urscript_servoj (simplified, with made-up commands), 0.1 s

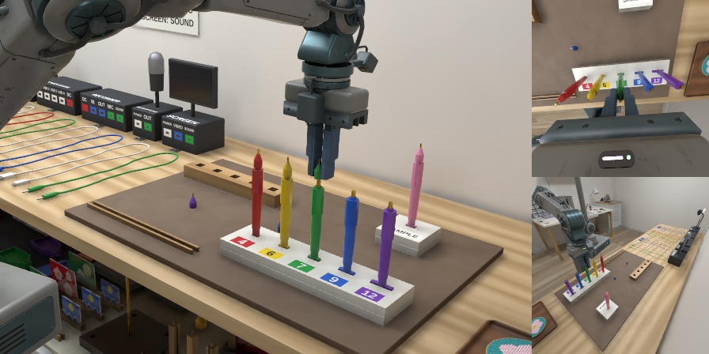R joints -86 -47 -107 88 -46 79 -4, 401 -417 983, 0 0 -100, -23 -97 0, 12. Torso joints 447. Camera -398 -722 1281, 84 41 -35, 45 -89 3
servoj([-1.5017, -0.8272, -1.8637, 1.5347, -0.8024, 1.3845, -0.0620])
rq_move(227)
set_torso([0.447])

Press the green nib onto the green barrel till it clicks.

servoj([-1.5021, -0.8334, -1.8690, 1.5440, -0.8093, 1.3728, -0.0578])
rq_move(254)
